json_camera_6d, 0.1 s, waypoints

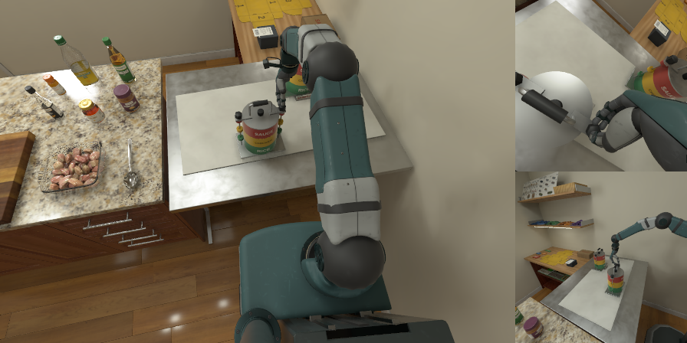R 95 -266 926, 6 90 43, -8 -43 90, 12, tips 16 35 123, 24 61 125, 7 63 126. Base. Head -4 62. Camera 934, 0 -47 -89
{"arm": {"position": [0.095, -0.266, 0.926], "rotation": [-0.996, 0.083, -0.044, -0.075, -0.427, 0.901], "gripper": 0.012, "thumb": [0.016, 0.035, 0.123], "index": [0.024, 0.061, 0.125], "middle": [0.007, 0.063, 0.126]}, "base": [0.000, 0.000, 0.000], "head": [-0.074, 1.086]}

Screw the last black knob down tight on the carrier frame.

{"arm": {"position": [0.101, -0.263, 0.924], "rotation": [-0.816, -0.512, 0.268, 0.462, -0.299, 0.835], "gripper": 0.007, "thumb": [0.016, 0.037, 0.122], "index": [0.023, 0.060, 0.125], "middle": [0.007, 0.060, 0.125]}, "base": [0.000, 0.000, -0.001], "head": [-0.061, 1.072]}
